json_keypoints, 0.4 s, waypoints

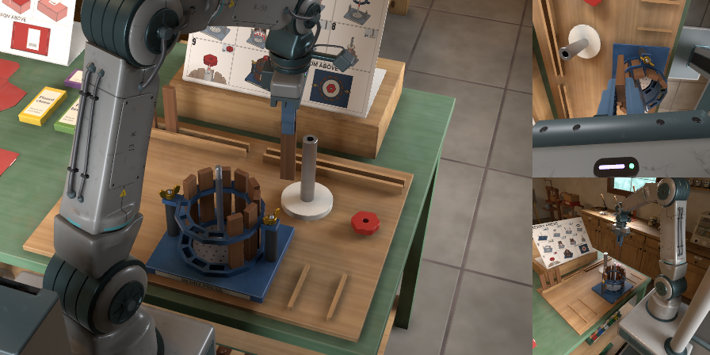R 486 -140 301, 1 0 -100, -99 -16 -1, 11. Base. Camera -614 -482 1186, 71 25 -66, 33 -94 1
{"arm": {"points": [484.7, -139.8, 421.4, 501.1, -137.3, 301.6, 470.7, -142.2, 301.3]}, "base": [0.0, 0.0, 0.000]}

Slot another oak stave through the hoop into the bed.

{"arm": {"points": [368.9, -60.4, 426.5, 378.7, -58.5, 306.5, 359.3, -63.4, 306.6]}, "base": [0.0, 0.1, 0.000]}
